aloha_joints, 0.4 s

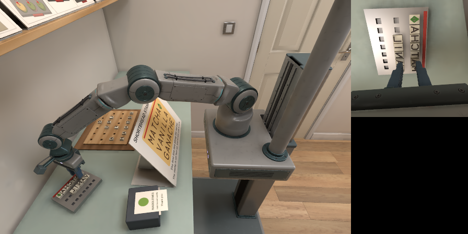R joints -21 67 -6 54 5 58 125, 716 213 62, 3 -1 -100, 95 -32 3, 26. Torso joints 614. Base. Camera 265 620 710, 6 -77 -64, -100 -5 -3
[-0.365, 1.161, -0.099, 0.950, 0.081, 1.008, 2.178, 0.23, 0.614, 0.000, 0.000, 0.000]

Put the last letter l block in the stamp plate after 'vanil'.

[-0.192, 1.058, -0.065, 1.146, 0.083, 0.904, 1.923, 0.23, 0.614, 0.000, 0.000, 0.000]
